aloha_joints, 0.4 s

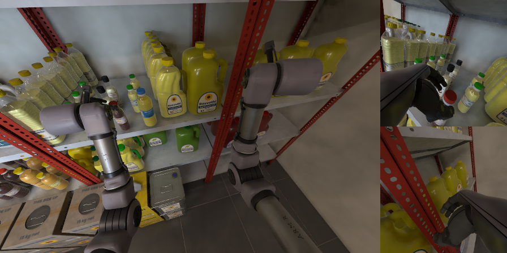R joints 61 3 105 -22 -107 72, 618 -349 1394, 76 22 -61, 28 -96 0, 46, tips 15 16 124, 23 77 126, 5 77 126, -11 40 66, -27 38 60. L joints 54 -10 91 -15 -85 68, 722 205 1302, 62 -48 -62, -62 -79 0, 46, tips 15 -16 124, 23 -78 125, 5 -77 125, -11 -40 65, -27 -38 59. Torso joints 520. Base. Camera 236 -19 1632, 65 -16 -74, -24 -97 0
[0.951, -0.171, 1.586, -0.258, -1.481, 1.184, 0.48, 0.015, -0.016, 0.124, 0.023, -0.078, 0.125, 0.005, -0.077, 0.125, -0.011, -0.040, 0.065, -0.027, -0.038, 0.059, 1.062, 0.049, 1.841, -0.386, -1.873, 1.261, 0.48, 0.015, 0.016, 0.124, 0.023, 0.077, 0.126, 0.005, 0.077, 0.126, -0.011, 0.040, 0.066, -0.027, 0.038, 0.060, 0.520, 0.000, 0.000, 0.000]

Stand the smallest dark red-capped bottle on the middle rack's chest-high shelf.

[0.947, -0.130, 1.861, -0.219, -1.747, 1.125, 0.49, 0.015, -0.017, 0.125, 0.023, -0.078, 0.125, 0.005, -0.077, 0.125, -0.011, -0.040, 0.066, -0.027, -0.038, 0.060, 1.062, 0.049, 1.841, -0.386, -1.873, 1.261, 0.48, 0.015, 0.016, 0.124, 0.023, 0.077, 0.126, 0.005, 0.077, 0.126, -0.012, 0.040, 0.065, -0.027, 0.038, 0.060, 0.520, 0.000, 0.000, 0.000]
